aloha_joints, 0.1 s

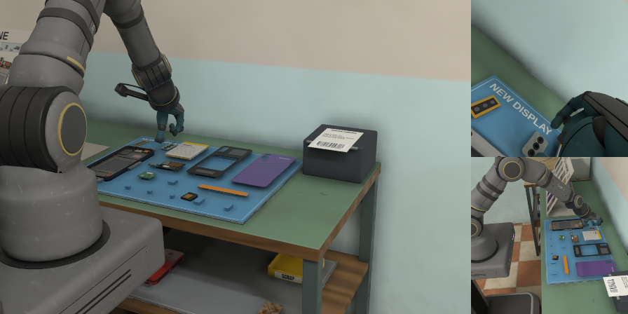R joints -12 40 4 98 -36 6 53, 577 162 847, -1 17 -99, 100 0 -1, 21, tips 14 16 90, 13 63 92, 5 36 63. Torso joints 535. Base. Camera -429 -539 1278, 82 44 -36, 46 -89 -3
[-0.216, 0.694, 0.073, 1.703, -0.636, 0.109, 0.926, 0.26, 0.014, 0.016, 0.090, 0.013, 0.063, 0.092, 0.005, 0.036, 0.063, 0.535, 0.000, 0.000, 0.000]

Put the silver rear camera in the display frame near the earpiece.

[-0.418, 0.698, -0.139, 1.709, -0.589, 0.097, 1.085, 0.26, 0.014, 0.016, 0.090, 0.014, 0.063, 0.092, 0.005, 0.036, 0.062, 0.535, 0.000, 0.000, 0.000]
